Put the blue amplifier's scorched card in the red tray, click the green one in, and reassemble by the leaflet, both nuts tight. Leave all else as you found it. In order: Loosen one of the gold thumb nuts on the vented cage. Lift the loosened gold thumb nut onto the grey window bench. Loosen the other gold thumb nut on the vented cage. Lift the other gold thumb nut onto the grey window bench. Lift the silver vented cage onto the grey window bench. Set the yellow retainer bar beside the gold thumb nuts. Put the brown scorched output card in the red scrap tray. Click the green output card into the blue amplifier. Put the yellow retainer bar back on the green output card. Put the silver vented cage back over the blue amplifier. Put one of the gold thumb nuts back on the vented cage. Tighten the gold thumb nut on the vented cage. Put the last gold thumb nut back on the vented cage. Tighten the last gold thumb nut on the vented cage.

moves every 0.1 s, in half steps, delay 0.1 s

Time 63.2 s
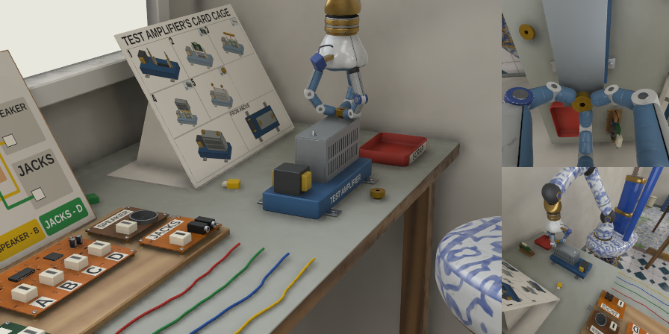C519 R537597609500600500442500582018t500479632i512508632m487508632e610513579

R499498496500378500500
R500498497500378500500e521536543
R500498494500376497500
R502498496500376497500e517542544
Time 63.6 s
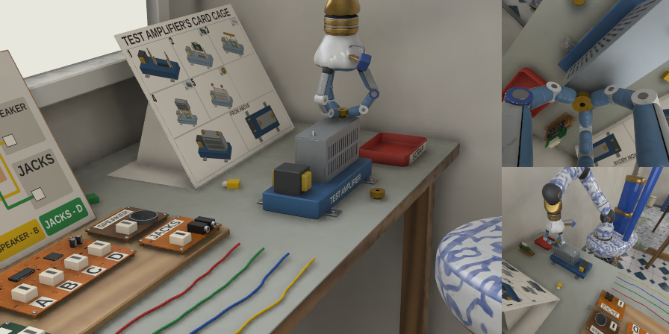C519 R536597608500600500400500507018t500479632i512508632m487508632e614519587

R502498496500378500500i493492494m508494494
R503498497500378500500
R503498497502378499500e511544538
R503498497500376497500
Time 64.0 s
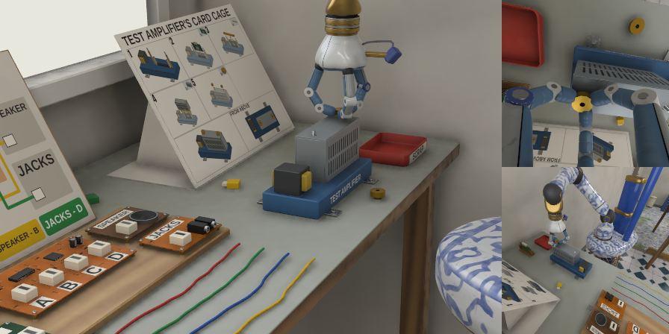C519 R537597607500600500425500434018t500479632i512508632m487508632e618528596

R504498499499376498500
R504498499499378498500e506548532
R506498500500376500500
R504498502502376499500e501548528
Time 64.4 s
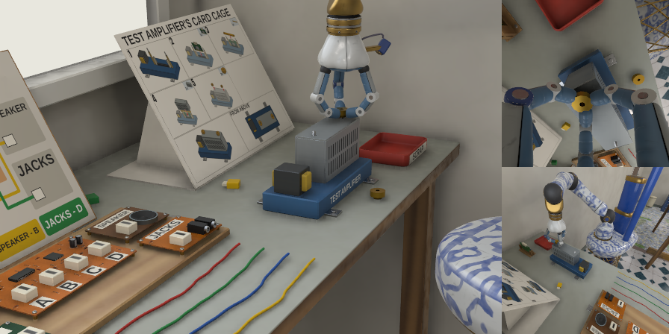C519 R538597607500600500514500401018t500478632i513507632m487508632e619538603

R503498500502378499500
R501498502502384499500
R501498502500426500500
Re498514507
